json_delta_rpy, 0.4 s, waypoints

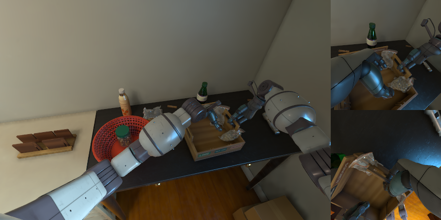R 800 -231 871, -42 78 -46, 21 -41 -89, 0, tips 21 60 149, 27 72 153, 6 67 151. L 732 -142 906, -1 -66 -75, -96 -20 19, 78, tips 22 -9 153, 30 -107 155, 6 -107 154. Base. Head 12 44. Camera 141 17 1528, 70 15 -69, 21 -98 0

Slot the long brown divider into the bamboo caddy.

{"right": {"position": {"x": -0.3, "y": -0.1, "z": 2.0}, "rotation": {"roll": -0.3, "pitch": -0.5, "yaw": 0.1}, "thumb": {"thumb_x": 4.7, "thumb_y": 21.3, "thumb_z": -11.5}, "index": {"index_x": 1.6, "index_y": -22.0, "index_z": -8.9}, "middle": {"middle_x": -0.5, "middle_y": -3.1, "middle_z": -1.4}}, "left": {"position": {"x": 2.0, "y": -2.3, "z": -5.9}, "rotation": {"roll": -0.1, "pitch": -0.3, "yaw": 0.2}, "grip": 0.66, "thumb": {"thumb_x": 0.0, "thumb_y": -0.3, "thumb_z": 0.0}, "index": {"index_x": 0.0, "index_y": 0.3, "index_z": 0.0}, "middle": {"middle_x": 0.1, "middle_y": 0.2, "middle_z": 0.1}}, "base": {"forward": 0.3, "left": 0.3, "turn_left": 0.0}, "head": {"pan": -0.1, "tilt": 0.0}}
